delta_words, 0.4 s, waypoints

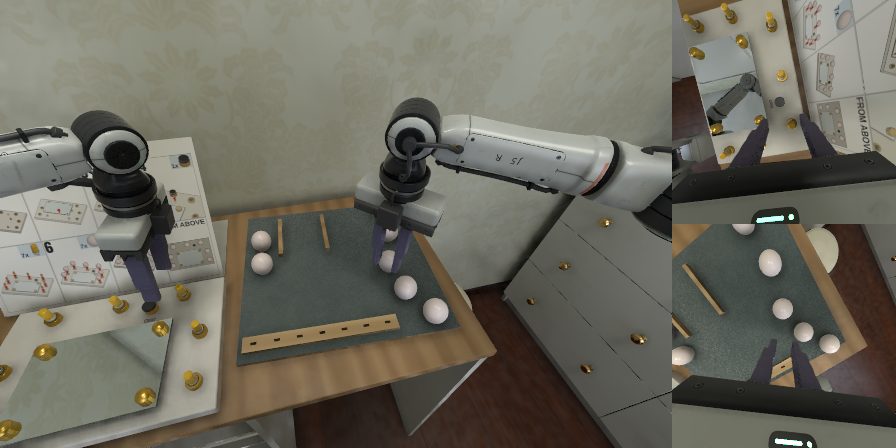R 96 416 331, 0 100 0, 86 0 -52, 27. L -318 417 290, -19 98 -7, -17 4 98, 58. Base. Head -11 44. Camera 1345, 0 70 72, 100 0 0

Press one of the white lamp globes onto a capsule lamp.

R right 0 tipaway 0 L right 0 tipaway 0 B500500381
